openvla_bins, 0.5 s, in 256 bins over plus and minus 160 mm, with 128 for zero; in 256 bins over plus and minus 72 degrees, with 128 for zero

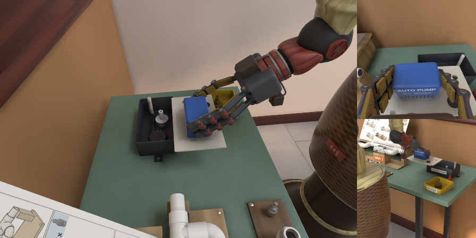R 40 -13 468, -80 47 37, -7 -69 72, 84. Camera 474, -5 -71 -70

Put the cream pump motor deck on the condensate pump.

55 103 167 128 128 128 145
